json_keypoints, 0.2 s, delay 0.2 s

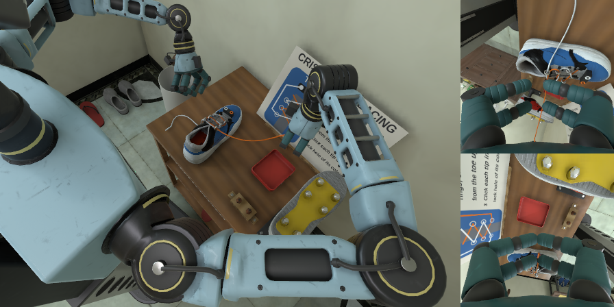R 462 -256 268, 0 -1 -100, -99 -14 0, 0, tips 19 -7 108, 19 7 108, -19 8 109, -19 -8 109. L 431 78 190, -32 -50 -80, 93 0 -37, 14, tips 19 15 109, 19 -15 110, -19 -15 110, -19 15 110. Base. Camera 87 -280 820, 38 21 -90, 63 -77 9
{"right": {"points": [462.0, -254.1, 387.9, 472.0, -254.3, 267.9, 452.2, -257.1, 267.9], "thumb": [18.6, -6.8, 108.2], "index": [18.6, 6.8, 107.8], "middle": [-18.6, 8.3, 109.0], "ring": [-18.6, -8.4, 108.9]}, "left": {"points": [469.6, 138.5, 286.3, 447.0, 78.2, 183.7, 415.4, 78.3, 196.2], "thumb": [18.6, 15.1, 108.9], "index": [18.6, -15.0, 109.5], "middle": [-18.6, -15.2, 109.6], "ring": [-18.6, 15.2, 109.6]}, "base": [0.0, 0.0, 0.000]}

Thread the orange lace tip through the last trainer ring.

{"right": {"points": [481.8, -230.1, 340.5, 494.2, -228.7, 220.8, 474.5, -224.9, 220.5], "thumb": [18.6, -5.6, 107.3], "index": [18.6, 5.7, 107.0], "middle": [-18.6, 6.3, 107.4], "ring": [-18.6, -6.2, 107.2]}, "left": {"points": [460.3, 145.4, 274.6, 425.7, 87.8, 173.7, 394.9, 97.2, 184.7], "thumb": [18.6, 15.2, 109.2], "index": [18.6, -15.1, 109.4], "middle": [-18.6, -15.3, 109.5], "ring": [-18.6, 15.3, 109.5]}}
